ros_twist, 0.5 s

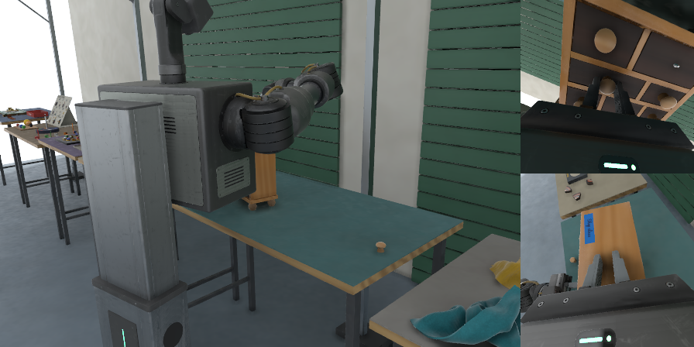R 608 228 257, 28 72 -63, 93 -36 0, 20. L 521 222 139, 90 -43 1, 43 90 -9, 25. Base. Camera -677 -787 574, 77 57 -27, 59 -81 -3

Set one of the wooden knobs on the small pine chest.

right_twist: {linear: {x: 0.000, y: 0.000, z: 0.000}, angular: {x: 0.00, y: 0.00, z: 0.00}}
right_gripper: {position: 0.020}
left_twist: {linear: {x: 0.001, y: -0.001, z: 0.000}, angular: {x: 1.83, y: -0.88, z: 0.00}}
left_gripper: {position: 0.000}
cmd_vel: {linear: {x: 0.000, y: 0.000}, angular: {z: 0.000}}
